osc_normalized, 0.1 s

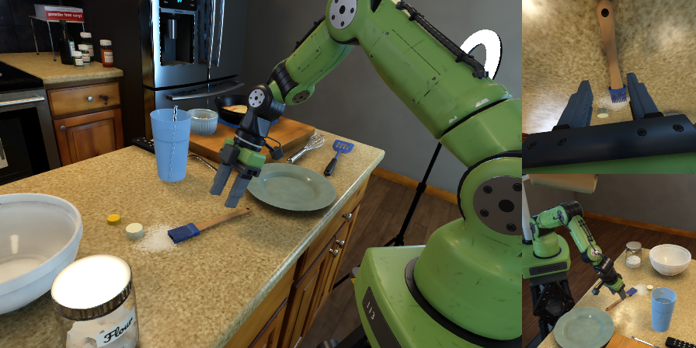R 298 -367 61, 35 19 -92, -49 87 0, 48. Camera 380 218 443, -23 -85 -47, -97 19 13

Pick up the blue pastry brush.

[-0.004, 0.006, -0.007, 0.000, 0.000, 0.000, -0.02]
